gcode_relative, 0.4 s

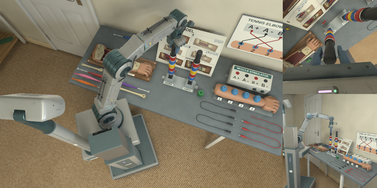R 245 -474 379, 0 0 -100, -96 -27 0, 42. Base. Camera -359 -167 1324, 39 -5 -92, -30 -95 -8

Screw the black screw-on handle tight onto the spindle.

G91 G1 X0.0 Y0.0 Z0.0 A0.0 B0.0 C0.2 S0.0
